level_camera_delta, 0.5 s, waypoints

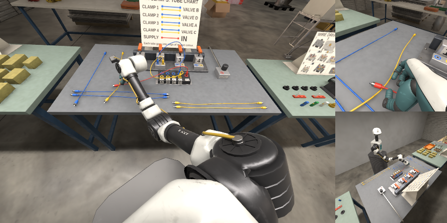R -261 471 547, -48 86 -17, -32 1 95, 13, tips 17 27 106, 17 67 108, 7 43 74, -10 40 66, -21 39 60. Base. Camera 503, 5 82 58, 100 -6 0

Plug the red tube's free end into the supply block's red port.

R468534488500511500493t500505500i500495500m500500500r500500500l501500499 B500500499
